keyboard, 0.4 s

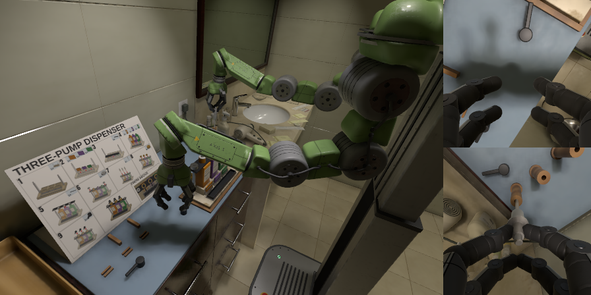R -1 436 1095, -7 98 16, -93 0 -36, 6, tips 18 -9 146, 18 12 146, -18 5 146, -18 -5 146. L -103 517 499, -1 100 0, 100 1 -5, 33, tips 19 24 146, 18 -24 147, -18 -25 146, -18 24 146. Base. Camera 650, 4 52 85, 100 -8 0

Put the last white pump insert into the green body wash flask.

R> d1 r81 s22 q1 x6 L> x1
